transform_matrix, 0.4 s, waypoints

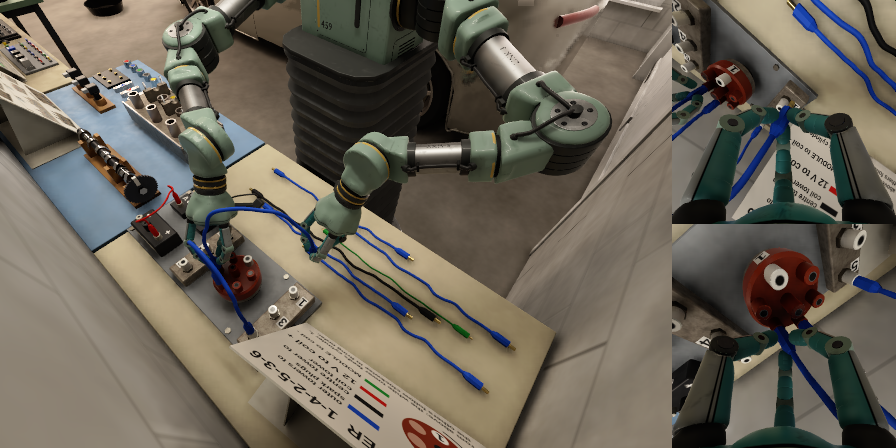R 635 120 950, 40 24 -88, 77 44 47, 18, tips 0 -16 144, 14 7 145, -16 11 147. L 489 275 966, 43 -18 -88, -82 34 -47, 11, tips 0 13 145, 12 -8 145, -12 -8 146. Base. Camera 733 536 1535, -46 -39 -80, -66 75 2
right matrix: -0.498 0.770 0.399 0.635 0.867 0.436 0.239 0.120 0.010 0.466 -0.885 0.950; gripper: 0.018; thumb: 0.000 -0.016 0.144; index: 0.014 0.007 0.145; middle: -0.016 0.011 0.147
left matrix: -0.387 -0.815 0.431 0.489 -0.922 0.340 -0.184 0.275 0.003 -0.468 -0.883 0.966; gripper: 0.011; thumb: 0.000 0.013 0.145; index: 0.012 -0.008 0.145; middle: -0.012 -0.008 0.146
base: 0.000 0.000 0.000

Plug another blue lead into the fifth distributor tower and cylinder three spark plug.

right matrix: -0.498 0.770 0.398 0.579 0.867 0.437 0.239 0.097 0.010 0.465 -0.885 0.991; gripper: 0.021; thumb: 0.000 -0.019 0.145; index: 0.017 0.010 0.146; middle: -0.016 0.010 0.146
left matrix: -0.199 -0.848 0.492 0.536 -0.980 0.168 -0.106 0.281 0.007 -0.503 -0.864 0.972; gripper: 0.012; thumb: -0.003 -0.001 0.137; index: -0.020 0.007 0.119; middle: 0.018 -0.002 0.127
